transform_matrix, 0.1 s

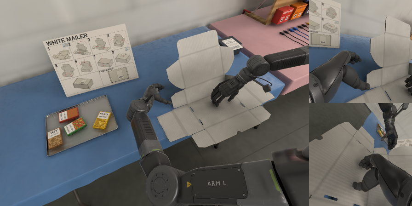R 437 15 778, 11 0 -99, 9 100 1, 59, tips 15 10 124, 21 83 126, 4 84 125, -12 85 122, -28 87 109. L 564 275 838, 1 -80 -60, -99 6 -10, 81, tips 15 3 125, 21 -91 125, 4 -97 125, -13 -97 121, -28 -101 104. Base. Camera 68 515 1454, 59 -22 -77, -41 -91 -6
right matrix: -0.990 0.089 0.106 0.437 0.089 0.996 0.002 0.015 -0.105 0.011 -0.994 0.778; gripper: 0.059; thumb: 0.015 0.010 0.124; index: 0.021 0.083 0.126; middle: 0.004 0.084 0.125; ring: -0.012 0.085 0.122; little: -0.028 0.087 0.109
left matrix: -0.115 -0.993 0.012 0.564 -0.596 0.060 -0.801 0.275 0.795 -0.099 -0.599 0.838; gripper: 0.081; thumb: 0.015 0.003 0.125; index: 0.021 -0.091 0.125; middle: 0.004 -0.097 0.125; ring: -0.013 -0.097 0.121; little: -0.028 -0.101 0.104
base: 0.000 0.000 0.000

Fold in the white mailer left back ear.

right matrix: -0.991 0.090 0.101 0.436 0.089 0.996 -0.011 0.013 -0.101 -0.002 -0.995 0.770; gripper: 0.063; thumb: 0.015 0.010 0.125; index: 0.022 0.090 0.126
left matrix: -0.102 -0.992 0.077 0.613 -0.549 -0.008 -0.836 0.272 0.830 -0.127 -0.544 0.827; gripper: 0.074; thumb: 0.015 -0.001 0.125; index: 0.021 -0.085 0.125; middle: 0.004 -0.092 0.125; ring: -0.013 -0.092 0.121; little: -0.028 -0.104 0.102
